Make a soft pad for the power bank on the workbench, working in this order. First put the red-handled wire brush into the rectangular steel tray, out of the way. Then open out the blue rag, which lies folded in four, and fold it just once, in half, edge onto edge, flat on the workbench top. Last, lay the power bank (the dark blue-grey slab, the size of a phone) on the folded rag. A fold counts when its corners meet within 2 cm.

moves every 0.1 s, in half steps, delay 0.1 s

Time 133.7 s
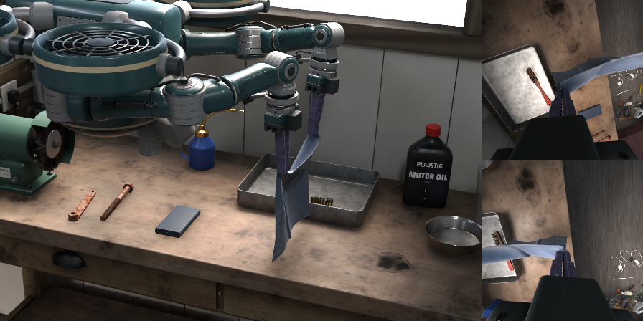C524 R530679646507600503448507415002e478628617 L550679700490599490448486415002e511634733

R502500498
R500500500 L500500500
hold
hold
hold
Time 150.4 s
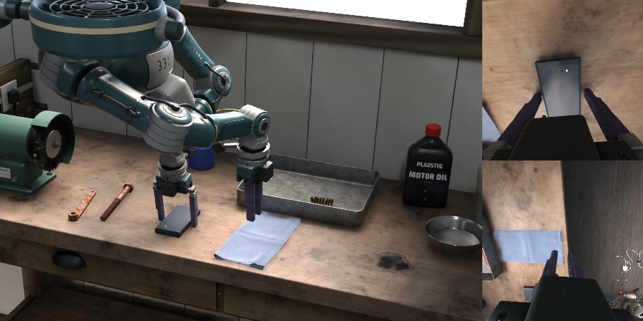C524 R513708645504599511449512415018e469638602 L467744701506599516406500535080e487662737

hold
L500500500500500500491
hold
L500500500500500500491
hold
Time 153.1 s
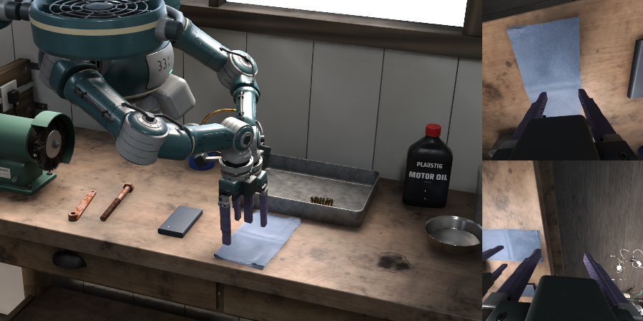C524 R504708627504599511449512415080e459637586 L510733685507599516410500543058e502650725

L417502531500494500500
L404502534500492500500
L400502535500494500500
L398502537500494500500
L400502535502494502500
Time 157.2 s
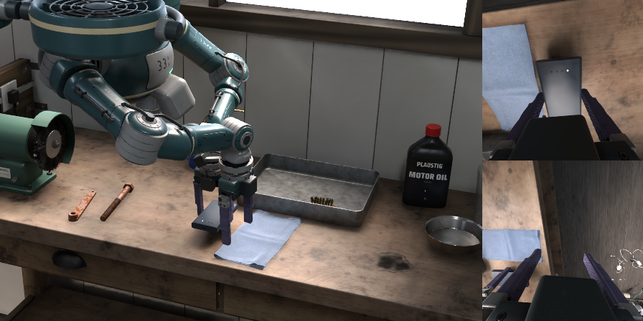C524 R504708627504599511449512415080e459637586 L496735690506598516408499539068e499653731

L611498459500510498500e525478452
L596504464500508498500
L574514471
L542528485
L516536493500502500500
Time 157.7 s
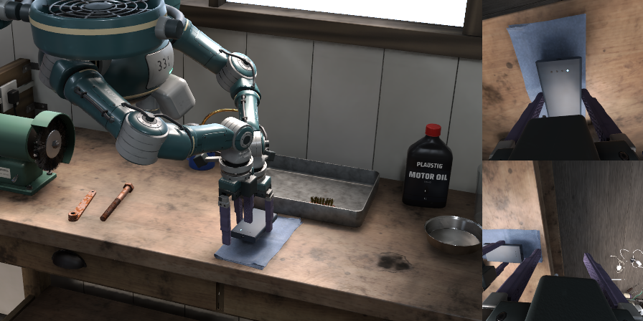C524 R504708627504599511449512415080e459637586 L517738683507598516410499543068e502651720

L502534500
L500526502
L500514502
hold
hold
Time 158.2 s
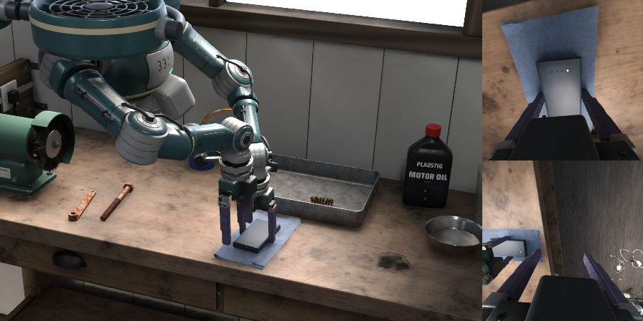C524 R504708627504599511449512415080e459637586 L517743683507598516410499544068e500654718

hold
L500500500500500500513
hold
hold
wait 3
L500492500
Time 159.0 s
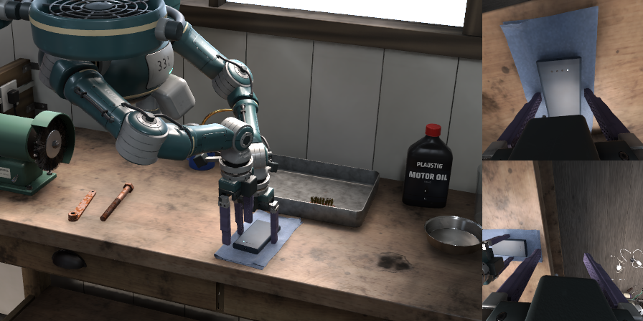C524 R504708627504599511449512415080e459637586 L517743683507598516410499544080e500654718

L500474498
L499452496
L499434496
L497420497
L499408496
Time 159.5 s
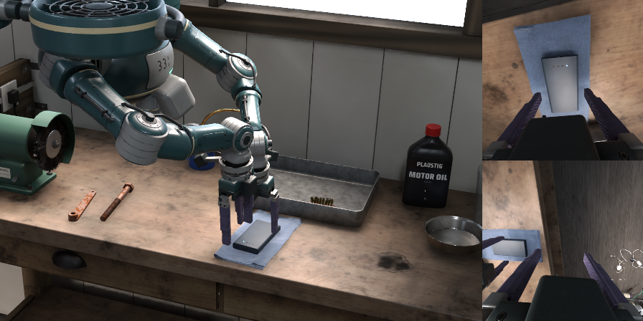C524 R504708627504599511449512415080e459637586 L517731682507598516410499544080e503649722

L499412496
L498426498
L498450500e513472507
hold
hold
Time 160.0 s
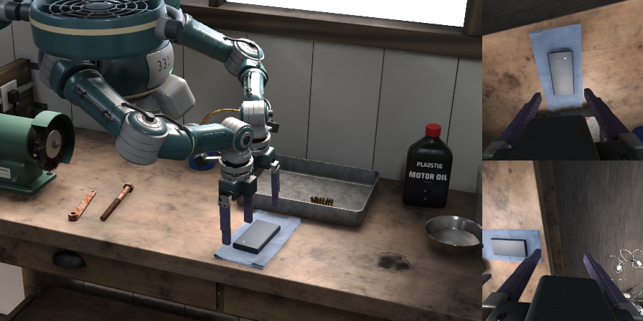C524 R504708627504599511449512415080e459637586 L516716681507598516410500544080e507641725

hold
L500500500
hold
hold
hold
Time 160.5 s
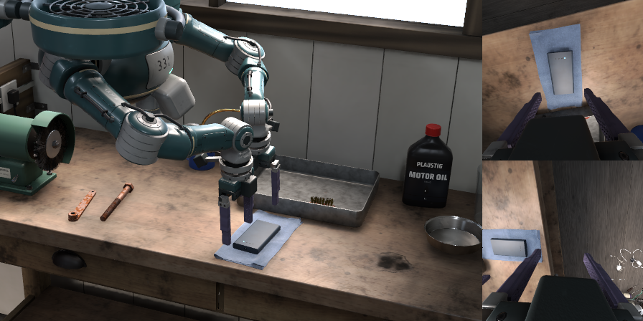C524 R504708627504599511449512415080e459637586 L516716681507598516410499544080e507641725

hold
hold
hold
hold
hold
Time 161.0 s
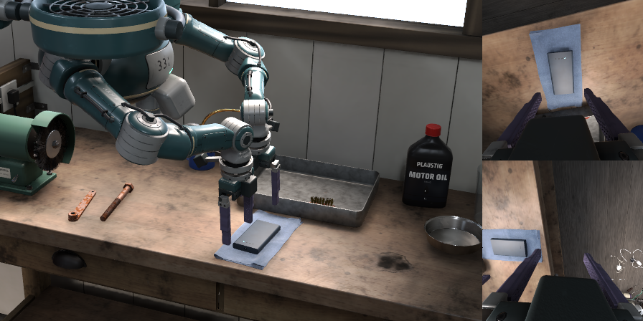C524 R504708627504599511449512415080e459637586 L516716681507598516410499544080e507641725

done
